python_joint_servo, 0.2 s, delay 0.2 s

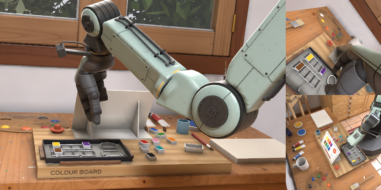R joints -16 25 95 -22 -98 21, 662 99 129, -18 -13 -97, 95 -27 -14, 20, tips 19 29 149, 20 84 150, 8 53 89, -14 48 80. Torso joints 648. Base. Camera -205 643 397, 76 -62 -20, -61 -79 9
arm.servo_j([-0.281, 0.439, 1.652, -0.392, -1.711, 0.360])
arm.gripper.move(0.020)
arm.move_thumb(0.019, 0.029, 0.149)
arm.move_index(0.020, 0.084, 0.150)
arm.move_middle(0.008, 0.053, 0.089)
arm.move_ring(-0.014, 0.048, 0.080)
torso.move(0.648)
base.move(0.000, 0.000, 0.000)

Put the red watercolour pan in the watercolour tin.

arm.servo_j([0.037, 0.300, 1.835, 0.029, -1.551, 0.246])
arm.move_thumb(0.020, 0.030, 0.149)
arm.move_index(0.020, 0.083, 0.150)
base.move(0.000, 0.000, 0.001)
